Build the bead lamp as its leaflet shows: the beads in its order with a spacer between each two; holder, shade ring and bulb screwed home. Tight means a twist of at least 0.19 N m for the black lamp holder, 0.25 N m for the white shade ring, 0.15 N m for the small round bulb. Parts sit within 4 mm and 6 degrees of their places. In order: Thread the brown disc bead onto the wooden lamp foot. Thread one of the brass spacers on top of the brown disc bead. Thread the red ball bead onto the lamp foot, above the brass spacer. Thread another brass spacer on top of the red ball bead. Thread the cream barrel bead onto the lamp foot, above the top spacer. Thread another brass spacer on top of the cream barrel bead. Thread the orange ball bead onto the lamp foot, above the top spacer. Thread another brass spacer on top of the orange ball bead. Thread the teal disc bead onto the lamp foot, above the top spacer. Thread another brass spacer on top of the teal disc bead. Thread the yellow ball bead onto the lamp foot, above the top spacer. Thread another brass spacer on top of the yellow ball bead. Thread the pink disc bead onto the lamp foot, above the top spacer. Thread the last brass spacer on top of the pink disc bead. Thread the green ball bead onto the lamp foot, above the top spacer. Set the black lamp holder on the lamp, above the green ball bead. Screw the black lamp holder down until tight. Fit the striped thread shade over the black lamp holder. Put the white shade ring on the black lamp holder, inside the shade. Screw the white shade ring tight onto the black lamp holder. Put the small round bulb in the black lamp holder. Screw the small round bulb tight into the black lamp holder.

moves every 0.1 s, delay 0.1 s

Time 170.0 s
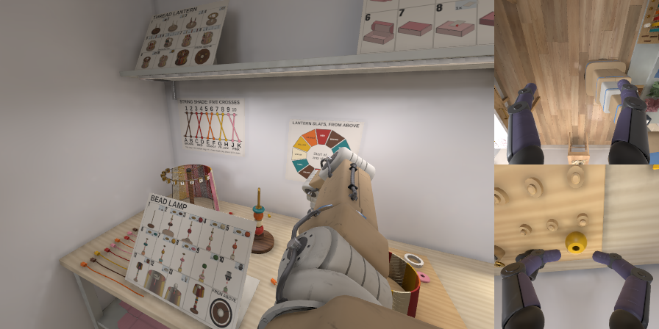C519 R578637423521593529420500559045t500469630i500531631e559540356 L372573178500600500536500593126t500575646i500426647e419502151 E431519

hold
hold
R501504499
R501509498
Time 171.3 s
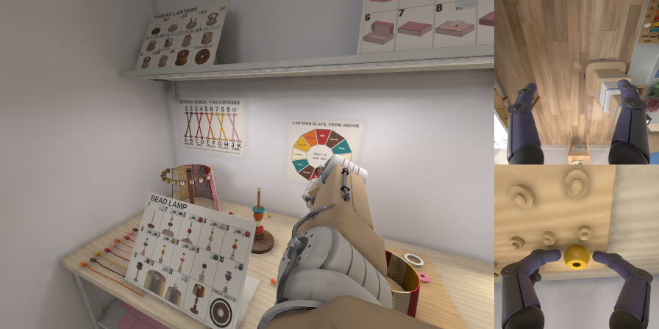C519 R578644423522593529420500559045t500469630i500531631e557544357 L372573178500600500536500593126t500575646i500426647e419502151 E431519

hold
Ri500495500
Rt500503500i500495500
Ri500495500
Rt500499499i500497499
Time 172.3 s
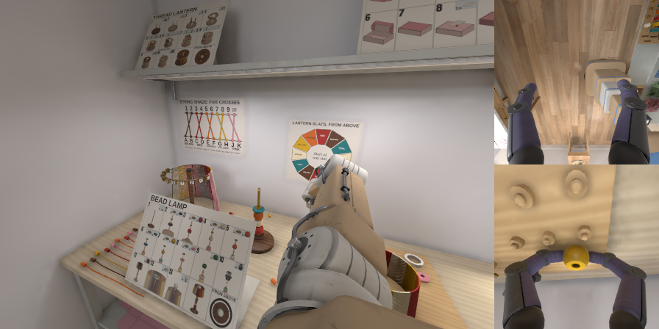C519 R578644423522593529419500559030t500476629i500523629e557544357 L372573178500600500536500593126t500575646i500426647e419502151 E431519

hold
R501493499
R500486498
R497475498500498500500
R491464499500495500500
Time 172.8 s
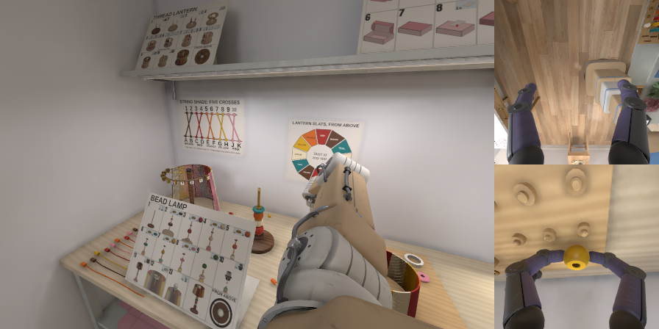C519 R578642423522593529419500559030t500476629i500523629e558542357 L372573178500600500536500593126t500575646i500426647e419502151 E431519

R483456499500492500500
R476455498500490500500
R472455498500488500500
R471456498500488500500
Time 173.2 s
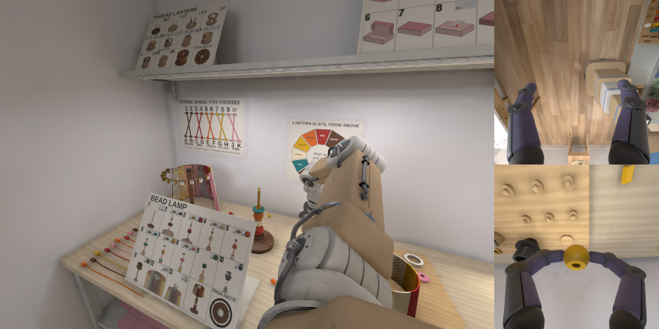C519 R571625423519593532414500550030t500476629i500523630e562531352 L372573178500600500536500593126t500575646i500426647e419502151 E431519

R472455498499488500500
R473455498499487501500
R473455497499485501500
R473455497500485500500
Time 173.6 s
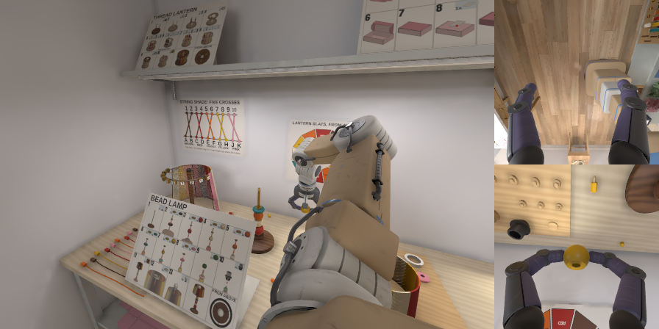C519 R560608423514593535407500536030t500476629i500523630e562520348 L372573178500600500536500593126t500575646i500426647e419502151 E431519

R472455498500485500500
R472456498500484501500
R469457498500482501500
R466461498499482501500
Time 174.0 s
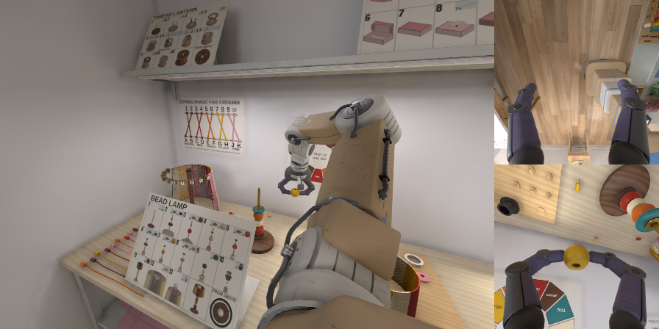C519 R546587422504593537401500511030t500476629i500523630e559510344 L372573178500600500536500593126t500575646i500426647e419502151 E431519

R462467499499482500500
R458474500500481500500
R455485500500481501500
R456496501500483501500
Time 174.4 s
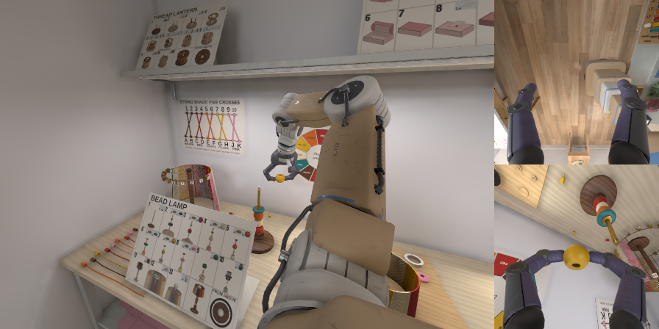C519 R529573422495593536401501483030t500476629i500523630e551503343 L372573178500600500536500593126t500575646i500426647e419502151 E431519

R466506501500488501500
R476510500500493501500
R487510499
R494507498501499501500
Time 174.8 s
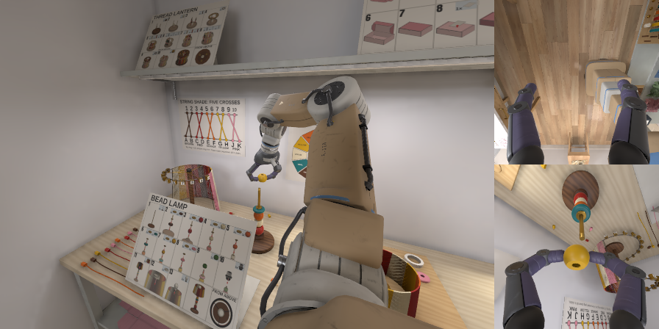C519 R514574422488593534406500466030t500476629i500523630e545504346 L372573178500600500536500593126t500575646i500426647e420502151 E431519

R498503498
R501500499
R501499499
hold
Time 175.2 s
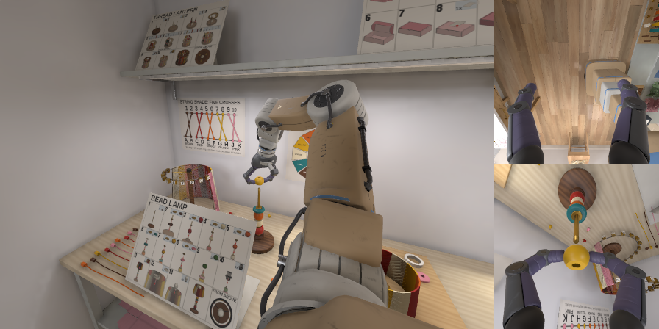C519 R511578422487593534407500464030t500476629i500523630e545505347 L372573178500600500536500593126t500575646i500426647e419502151 E431519

hold
R502500499
R502502499
R501503499
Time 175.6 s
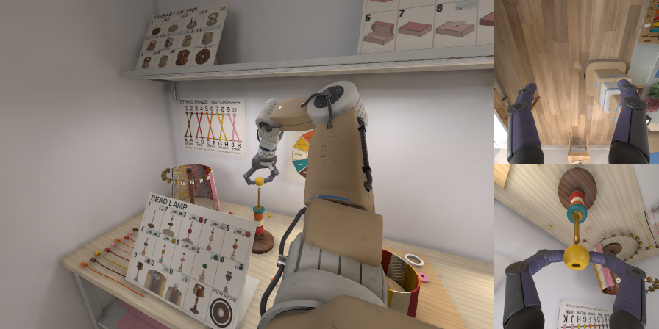C519 R512578423486593534407500464030t500476629i500523630e546506347 L372573178500600500536500593126t500575646i500426647e420502151 E431519

R501503499
R501503498
R501503498
R501503498e496499501
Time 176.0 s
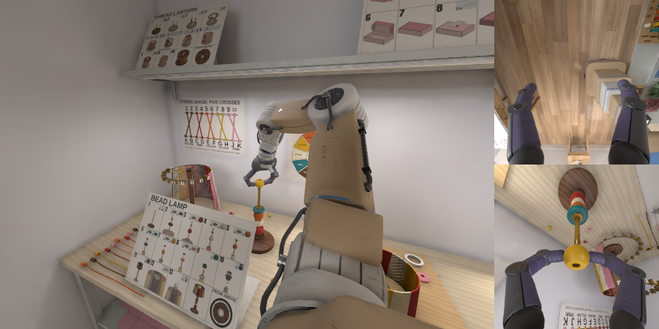C519 R512580423486593535407500464030t500476629i500523630e546507348 L372573178500600500536500593126t500575646i500426647e420502151 E431519

R501503498e495499501
R500502498e497501502
R500502499
R501503499
